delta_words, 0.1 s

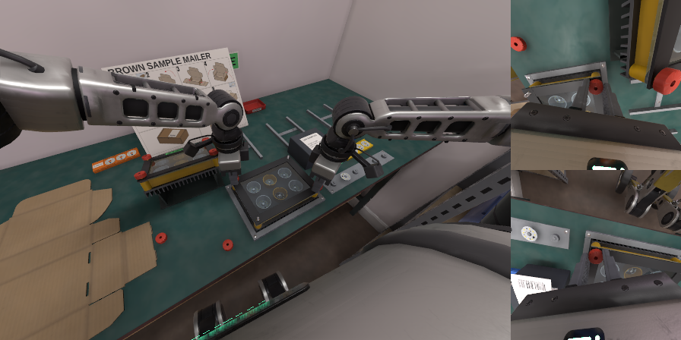R 176 387 275, 0 100 0, -59 0 -81, 25. L -61 386 300, 0 100 0, -11 0 99, 24. Base. Head -23 50. Camera 462, 0 77 64, 100 0 0

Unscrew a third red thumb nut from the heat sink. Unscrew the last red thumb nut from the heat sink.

R right 0 ccw 30 close 6 L right 0 close 6 B500500500
